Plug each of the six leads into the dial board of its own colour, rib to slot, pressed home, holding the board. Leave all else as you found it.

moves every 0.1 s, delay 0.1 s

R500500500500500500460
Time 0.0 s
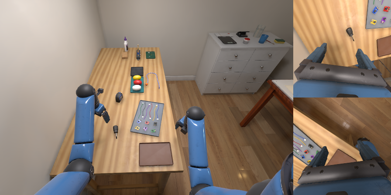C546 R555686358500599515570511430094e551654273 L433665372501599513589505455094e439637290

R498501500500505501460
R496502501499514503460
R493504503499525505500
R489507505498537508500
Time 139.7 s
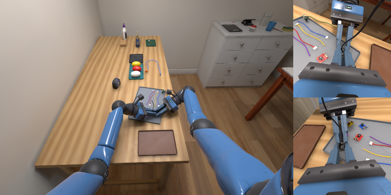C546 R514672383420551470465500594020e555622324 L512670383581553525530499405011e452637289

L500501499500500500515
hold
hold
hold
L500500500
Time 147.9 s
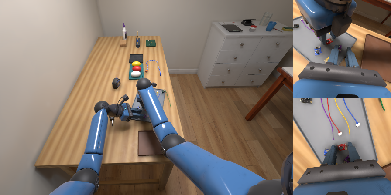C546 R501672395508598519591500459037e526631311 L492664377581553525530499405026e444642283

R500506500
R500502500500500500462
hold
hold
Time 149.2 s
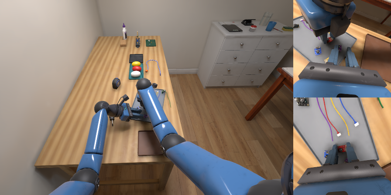C546 R502672395510598518586501450028e525630312 L492664377581553525530499405026e444642283

R503499496499544500500
R503499495499547500500
R502499494500548499500
R501500494500548500500
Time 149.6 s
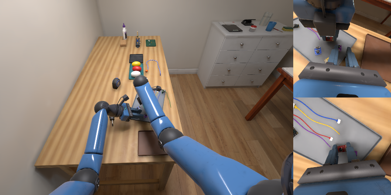C546 R503671394519598508539500408028e523625316 L492664377581553525530499405026e444642283

R500499494500548500500
R499499494500548500500
R498500494500548500500
R497500494500548500500
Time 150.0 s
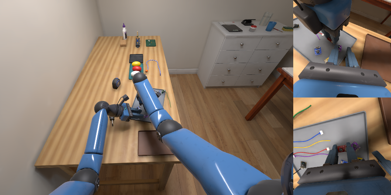C546 R503671391520598493467500405028e522618321 L492664377581553525530499405026e444642283

R496499495500548500500
R496500496500546500500
R496502497500542500500
R496506498500531500500
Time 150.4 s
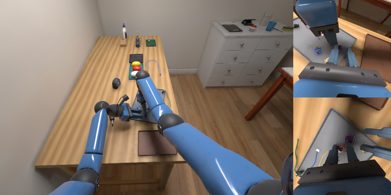C546 R501671389511598482413500451028e523614325 L492664377581553525530499405026e444642283

R498508499500519500500
R499507500500509501500
R500505499
hold
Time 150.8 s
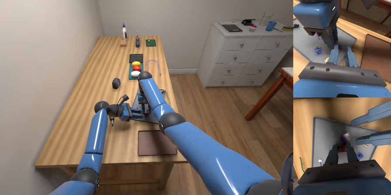C546 R500674388504598479402500482028e524614325 L492665377581553525530499405026e444642283

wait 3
R500500500500500500510
R500500500500500500509
hold
hold
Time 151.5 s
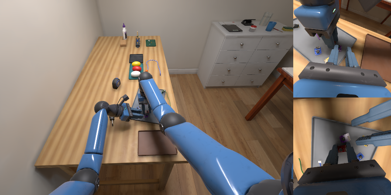C546 R500674388504598479402500482028e524614325 L492664377581553525530499405026e444642283

hold
hold
R500498500 L499498499504502502500
R500495500 L497496499510507507500
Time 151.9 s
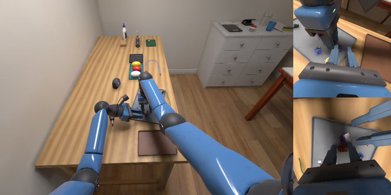C546 R500674388504598479402500482037e524614325 L492664377581553525529500404026e444642283

R499489501 L494494500519513513500
R500483503501498500500 L491491500528520520500
R501482505504491500484 L489489499532526525500
R503487506508481501500 L487489500533528526500
